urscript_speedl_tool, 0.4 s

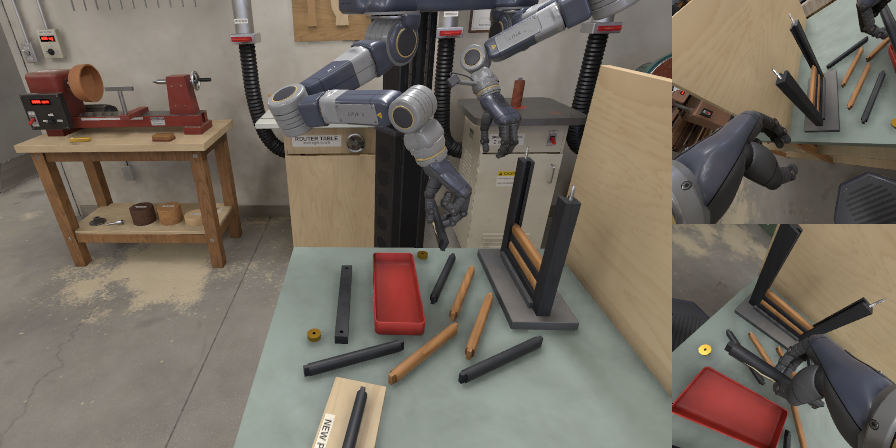R 200 384 738, -21 98 1, 98 21 -7, 12, tips 14 33 125, 24 60 125, 5 59 126, -10 43 55, -22 42 51. L 401 330 1012, 0 100 1, -49 -1 87, 33, tips 15 -23 124, 23 -71 125, 6 -70 125, -10 -41 66, -22 -39 59. Base. Camera 578, -1 47 88, 100 3 0

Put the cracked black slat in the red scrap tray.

speedl(in_tool([-0.022, -0.135, 0.203, 0.18, 0.00, 0.00]), a=5) # right
rq_move(255) # right
set_thumb([0.000, 0.000, 0.000]) # right
set_index([0.000, 0.000, 0.000]) # right
set_middle([0.000, 0.000, 0.000]) # right
set_ring([0.000, 0.000, 0.000]) # right
set_little([0.000, 0.000, 0.000]) # right
speedl(in_tool([0.000, 0.000, 0.000, 0.00, 0.00, 0.00]), a=5) # left
rq_move(166) # left
set_thumb([0.000, 0.000, 0.000]) # left
set_index([0.000, 0.000, 0.000]) # left
set_middle([0.000, 0.000, 0.000]) # left
set_ring([0.000, 0.000, 0.000]) # left
set_little([0.000, 0.000, 0.000]) # left
set_base([0.000, 0.000, 0.000])
